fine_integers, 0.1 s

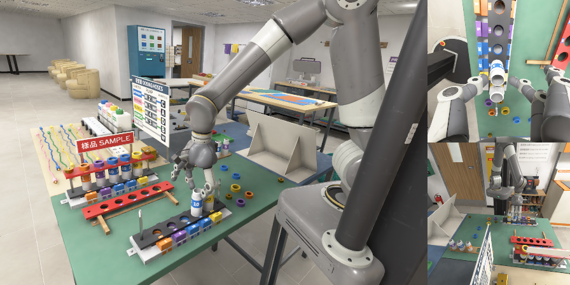R 321 350 930, 4 0 -100, 94 35 4, 42, tips 0 -34 176, 30 100 174, 0 32 177, -30 101 173. Base. Camera -275 549 1347, 86 -35 -37, -35 -94 8
32140,35001,93041,17692,25510,352,4186,0,-3362,17572,3034,10016,17407,0,3154,17749,-3034,10062,17348,0,0,0

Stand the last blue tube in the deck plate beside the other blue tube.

34835,33413,95942,17703,25508,303,4957,0,-3707,17567,3034,11644,16388,0,3554,17838,-3034,11738,16280,-3,2,-5
